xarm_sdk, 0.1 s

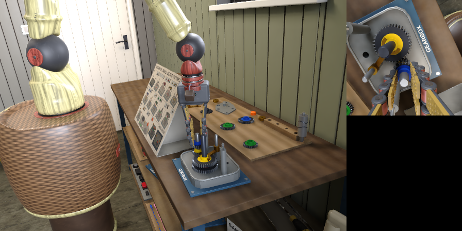R 491 -136 114, 1 0 -100, -98 18 -1, 21. Base. Camera 428 -911 494, -1 93 -36, 99 -3 -10
arm.set_servo_cartesian([490.6, -136.3, 113.7, -179.7, 0.2, -100.2])
arm.set_gripper_position(138)
base.move(0.0, 0.0, 0.0)

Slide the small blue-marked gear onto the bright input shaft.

arm.set_servo_cartesian([490.6, -136.4, 106.4, -179.6, 0.2, -100.2])
arm.set_gripper_position(80)
base.move(0.1, 0.0, 0.0)
